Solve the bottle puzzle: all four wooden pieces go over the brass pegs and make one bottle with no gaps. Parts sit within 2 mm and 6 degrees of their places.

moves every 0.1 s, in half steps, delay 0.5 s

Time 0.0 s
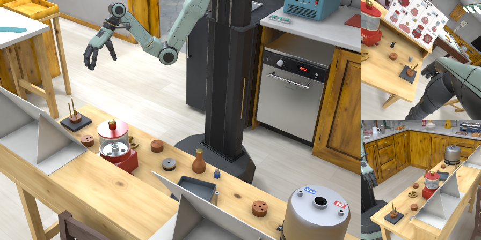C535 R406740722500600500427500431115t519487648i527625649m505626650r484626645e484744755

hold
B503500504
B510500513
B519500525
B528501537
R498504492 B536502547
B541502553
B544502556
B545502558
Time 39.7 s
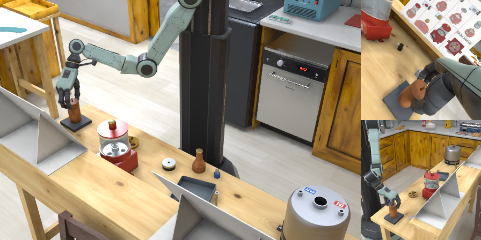C535 R372773682500600500462500407054t519518649i531592650m507591651r487551568e460742717

R500496500r500500505
R500490500r500500503
R500478500m501500499
R500454500
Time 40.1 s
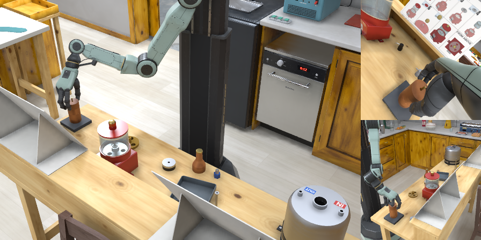C535 R372773682500600500462500407071t519511649i531601650m508601650r487549574e460742717

R502434498
R506422497
R517428490500502500500
R540448478500504500500
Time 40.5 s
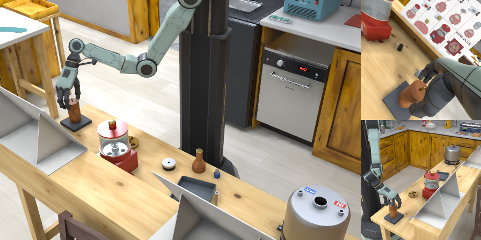C535 R372770682500600500462500407072t519511649i530601650m508602650r487548579e459741717

R564470463500506498500
R587488448500508498500
R602498441500510500500
R608502438500510500500
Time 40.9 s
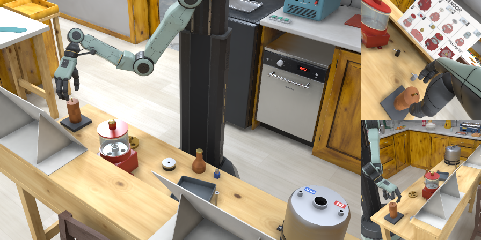C535 R373757682500600500462499407072t519511649i530601650m508602650r487548579e456739717

R608502440500510498500
R606500440500510496500
R606500438500510498500
R606500438500510498500
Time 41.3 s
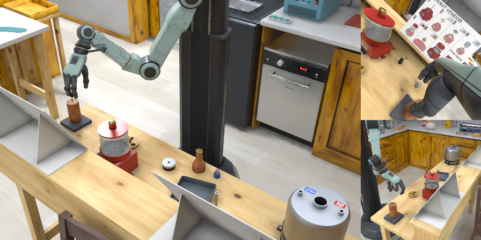C535 R391751671499600500456499410072t519511649i530601650m508602650r487548579e468746713

R606500440500510498500
R602500443500510498500
R597502445498508498500
R589502448498508498500
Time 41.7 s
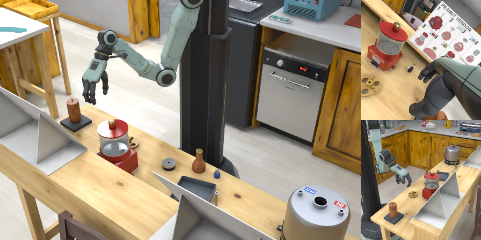C535 R412751659499600500449500414072t519511649i530601650m508602650r487548579e481751710

R585500451500508498500
R585500451500508500500
R583500453500506500500
R582500455498506498500
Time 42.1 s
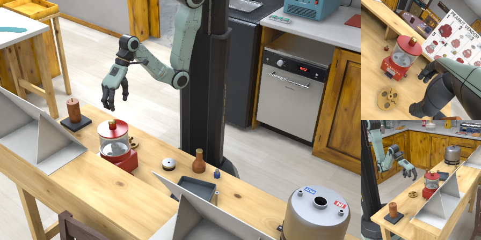C535 R438751645499600500442500419072t519511649i530601650m508602650r487548579e499755710

R581500453498508498500
R581500453500508498500
R583500451500506498500
R585500451500508498500
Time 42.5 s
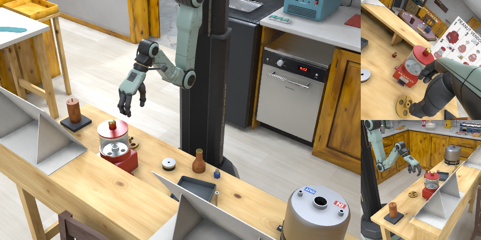C535 R457751634499600501437500423072t519511649i530601650m508602650r487548579e505755711

R589502450500508498500
R595506445500508498500
R598516443500508498500
R602538441500510498500
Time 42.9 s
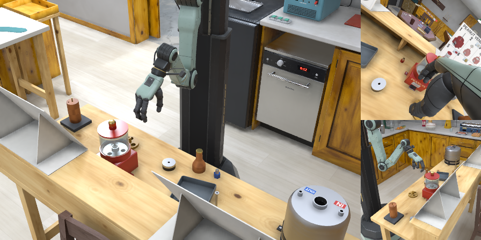C535 R475751624499600500432499427072t519511649i530601650m508602650r487548579e508755707

R604560440500510498500
R595570445498508498500
R581568453498506498500
R555550470498504498500
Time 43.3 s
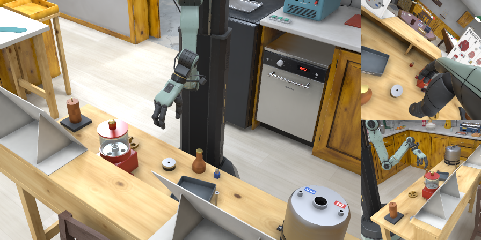C535 R496753612499600500427500432072t519511649i530601650m508602650r487548579e513754699

R527526485498502498500
R508510495
R500502498500500498500
hold
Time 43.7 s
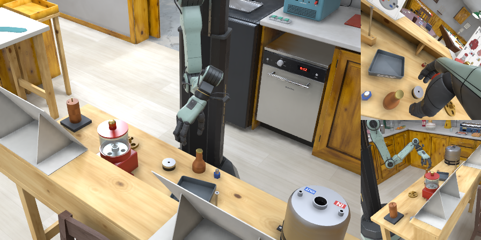C535 R515765601499600500423500437072t519511649i530602650m508602650r487548579e517753696

hold
R502504500
R504510500
R504524500
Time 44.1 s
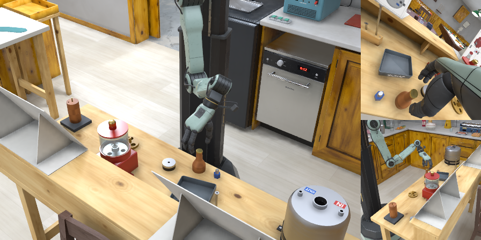C535 R520770598500600500422500438072t519511649i530602650m508602650r487548579e520752694

R502540500
R500554500
R498564500
R498568500
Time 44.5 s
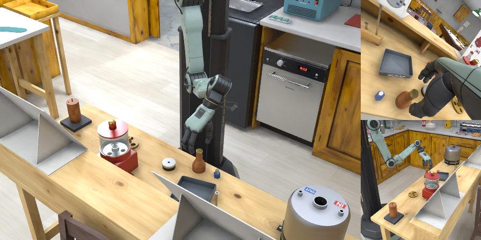C535 R521771598500600500422500438072t519511649i530602650m508602650r487548579e520752694

R500566500
R500558502
R500546502t500501500i500499500m500498500
R500528500t500505500i500495500m500495500
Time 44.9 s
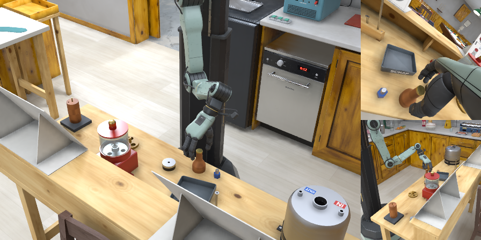C535 R521783598500600500422500438072t519511649i530602650m508602650r487548579e519753698

R500514500t500508500i500492500m500492500
Rt500510500i500490500m500490500
Rt500511500i500490500m500490500
Rt500503500i500498500m500499500
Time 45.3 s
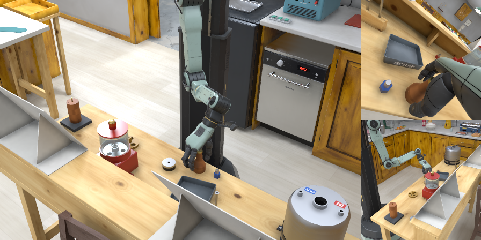C535 R521796598500600500422500438071t519511649i530601650m508601650r487548579e518754701

Rt501510498i500497499m500497499r500500497
Rt502518497i499494499m499493498r500500496
Rt501518497i499492499m499492498
Rt501520496i499488498m500488497r500500497
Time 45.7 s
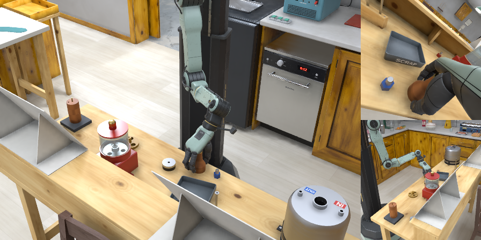C535 R521797598500600500422500438054t519519649i530592650m508592650r487548579e517754702

Rr500500497
Ri499488498r500500497
R500494500r500501497
R500484500
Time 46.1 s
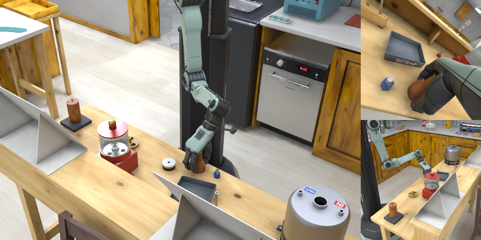C535 R521797598500600500422500438051t520522649i531592650m508592650r487548576e517754702

R498460502r500501497
R490436505
R470418517r500501498
R445408530
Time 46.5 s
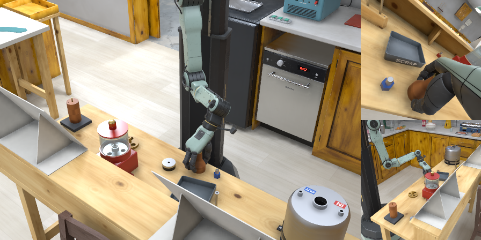C535 R521797598500600500422500438050t520521648i531591650m508591650r487549572e517754702

R418404545r500502499
R400404557
R392406562
R392408562
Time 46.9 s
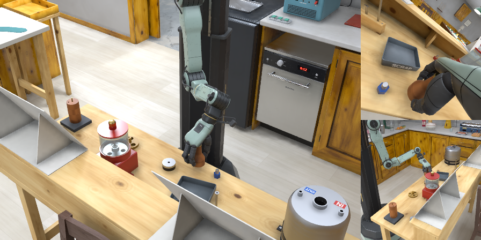C535 R518784600500600499422500438050t520521648i531591650m508591650r487550569e517754701

R394420562
R396434560
R400458557
R403480555
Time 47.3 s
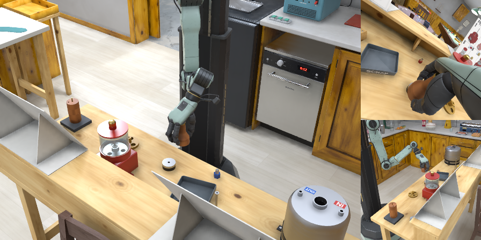C535 R498763611501600499422500438050t520521648i531591650m508591650r487552568e513755705

R407492554
R409496552
R409500552
R409502552
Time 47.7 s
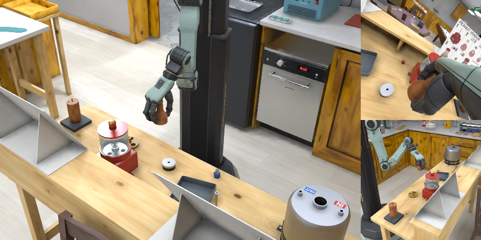C535 R475749624501600499422500438050t520521648i531591650m508591650r487552568e508754704

R409500550
R409500552
R407500552
R403498555
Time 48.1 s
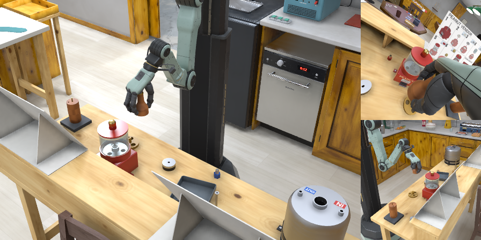C535 R458748634501600499422500438050t520521648i531591650m508591650r487552568e505755707

R400498557
R396500562
R394500562
R392498562
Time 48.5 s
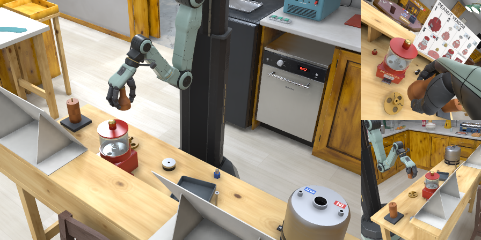C535 R437748646501600500422501438050t520521648i531591650m508591650r487552568e500754708

R392498560
R394502560
R394508560
R400522557
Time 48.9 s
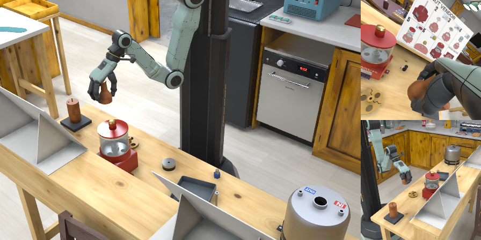C535 R412748660501600499422500438050t520521648i531591650m508591650r487552568e486752709

R413542552
R436544537
R462532520
R485518508
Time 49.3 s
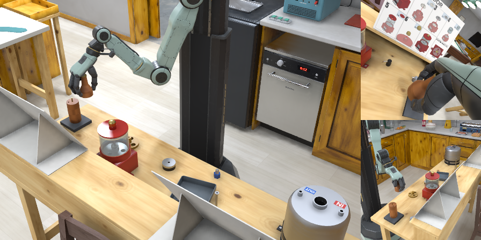C535 R388749673501600500422501438050t520521648i531591650m508591650r487552568e471747711

hold
hold
hold
R500500498
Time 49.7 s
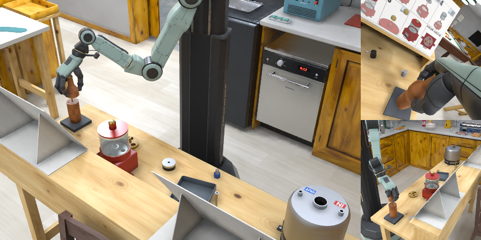C535 R373757682501600499422501438050t520521648i531591650m508591650r487552568e465745715

R500502498
R500506498
R500510498
R500512498t500520496
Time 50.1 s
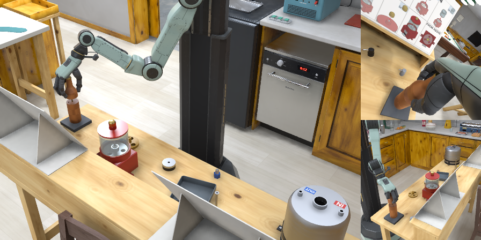C535 R372758682500600500422500438050t520521648i531591650m508591650r487552568e466745715

R500514500
R500514500
R500516500
R502516500
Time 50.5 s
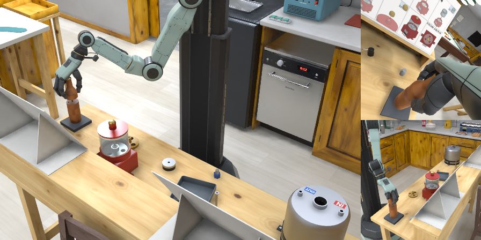C535 R372759682500600500422500438050t520521648i531591650m508591650r487552568e466745715

R502516500
R500512500
R500506500
hold
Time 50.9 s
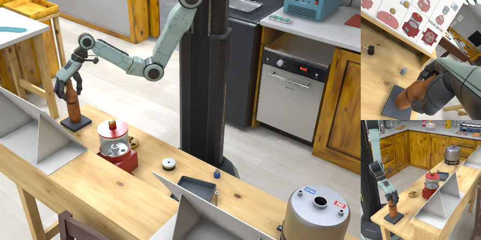C535 R372762682500600500422500438050t519521648i531590650m508591650r487552568e468746715

hold
Rt501511499i499495500m500494499
Rt500501500i500500501m500499500
Rt500499500i500501500m500501500
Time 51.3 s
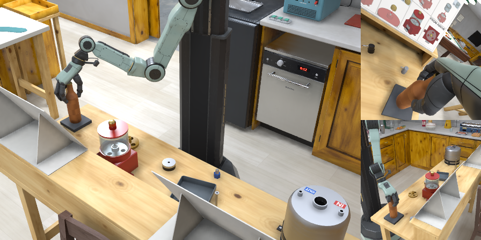C535 R372765682500600500422500438050t519521648i531590650m508591649r487552568e469746715

hold
Rt500499500i500501499m500501500
Rm500501500
Rt500496500i500505500m500505500r500500501
Rt501492500i500509500m500508500r500498505
R500498500m500508500r500497508
R500494500m500504500r500497508
R500488500t500499500r500499506
R500472500
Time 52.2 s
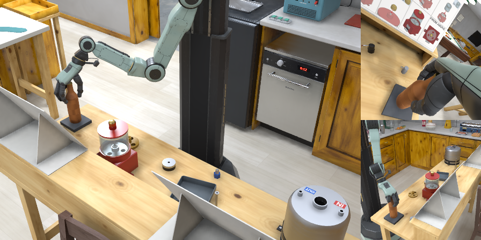C535 R372765682500600500422500438057t518517649i531593650m508594650r487552568e469746715

R500450500r500500502
R500430500
R500418500
R500418500
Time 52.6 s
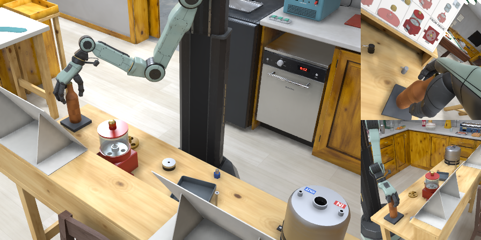C535 R372764682500600500422500438071t519511649i531601650m508601650r487548577e469746715

R500426500
R499448508500502500500
R494468519500504500500
R489486543500508498500
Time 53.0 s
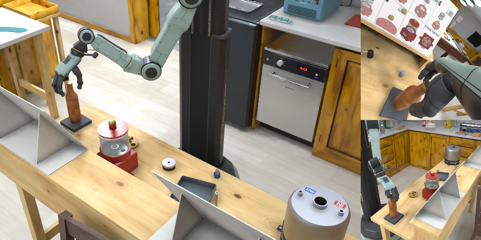C535 R372753682500600500422500438071t519511649i531601650m508601650r487548579e465744714

R481496568500512498500
R476510591500514500500
R471522604500516500500
R474538597500516500500
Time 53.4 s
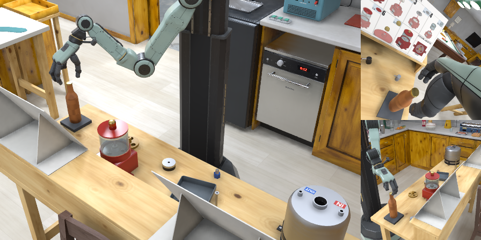C535 R372738684499600500421499439071t519511649i531601650m508601650r487548579e456739714

R479548581502514500500
R486542554502510502500
R493524527502506502500
R499512510
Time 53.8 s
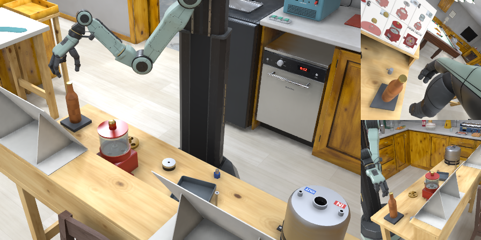C535 R367740703500600499415500448071t519511649i531601650m508601650r487548579e455739722

hold
R500500500
hold
hold
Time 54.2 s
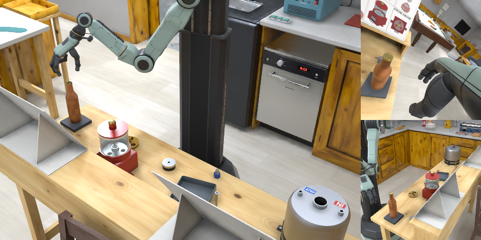C535 R363748715500600499411500455071t519511649i531601650m508601650r487548579e458740726

hold
hold
hold
hold
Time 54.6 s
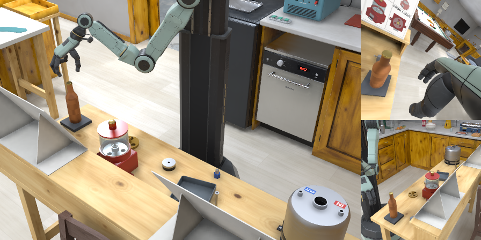C535 R363749716500600500411500455071t519511649i531601650m508601650r487548579e458740726

hold
hold
hold
hold
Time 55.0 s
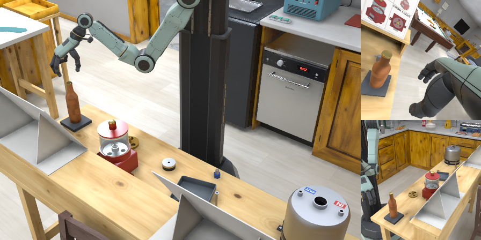C535 R363749716500600500411500455071t519511649i531601650m508601650r487548579e458740726

hold
